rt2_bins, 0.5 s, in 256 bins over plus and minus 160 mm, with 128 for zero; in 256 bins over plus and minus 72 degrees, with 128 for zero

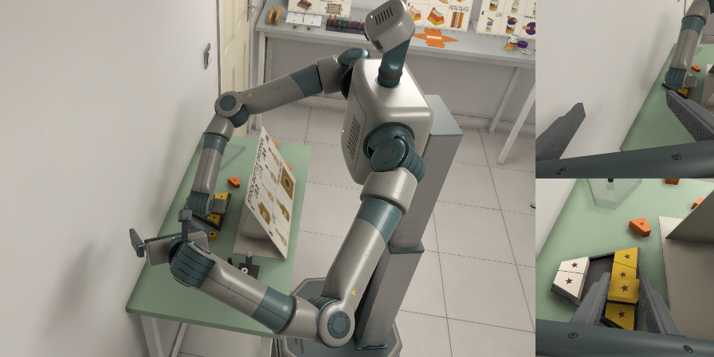R 544 -142 70, -19 -69 -70, -96 26 0, 46. L 669 324 459, 34 -81 -48, -94 -32 -12, 128. Base. Camera 522 1122 1350, -10 -73 -67, -99 9 5

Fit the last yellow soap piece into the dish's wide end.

0 128 127 128 128 128 129 176 128 128 128 128 128 128 0 128 128 128
